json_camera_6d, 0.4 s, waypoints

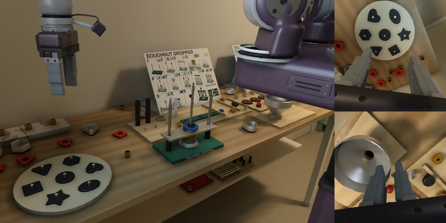R 450 -98 1148, -3 92 38, -100 -3 -2, 18. L -243 -63 607, -4 92 38, -7 38 -92, 61. Base. Camera 480, 3 -92 -38
{"right": {"position": [0.450, -0.098, 1.148], "rotation": [0.006, 0.381, -0.925, -0.999, -0.029, -0.019], "gripper": 0.018}, "left": {"position": [-0.243, -0.063, 0.607], "rotation": [0.997, 0.065, -0.048, -0.069, 0.379, -0.923], "gripper": 0.061}, "base": [0.000, 0.000, 0.000]}

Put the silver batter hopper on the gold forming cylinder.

{"right": {"position": [0.447, -0.061, 1.164], "rotation": [0.007, 0.383, -0.924, -0.999, -0.028, -0.019], "gripper": 0.018}, "left": {"position": [-0.242, -0.063, 0.608], "rotation": [0.997, 0.064, -0.048, -0.069, 0.378, -0.923], "gripper": 0.061}, "base": [0.000, 0.000, 0.000]}
